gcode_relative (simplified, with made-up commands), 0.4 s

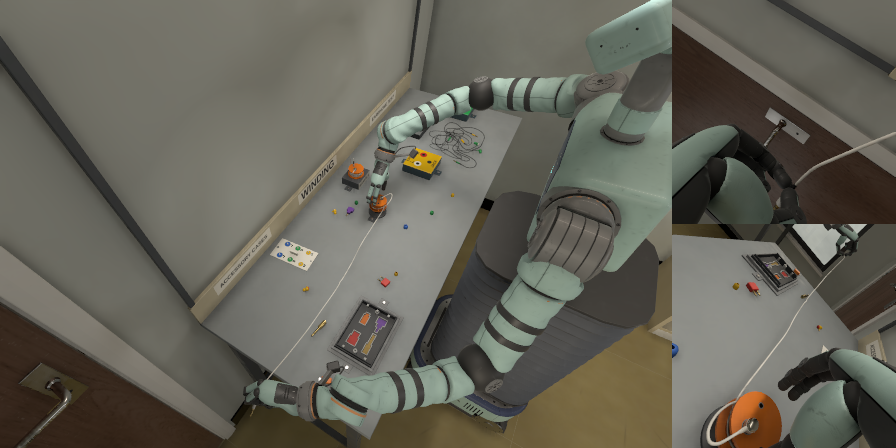R 498 3 81, 0 -2 -100, -2 100 -2, 60, tips 13 3 105, 18 75 105, 3 76 105. L 415 687 148, 51 39 -77, -72 -29 -63, 0, tips 14 -31 91, 16 -45 92, 5 -37 57. Base. Camera 163 737 906, 36 -52 -77, -85 -53 -3

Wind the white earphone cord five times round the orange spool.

T1 G91 G1 X-1.1 Y0.0 Z-0.5 A0.0 B-0.1 C-40.3 S59.7
T2 G91 G1 X-0.1 Y-0.1 Z0.0 A0.0 B0.0 C0.0 S0.3
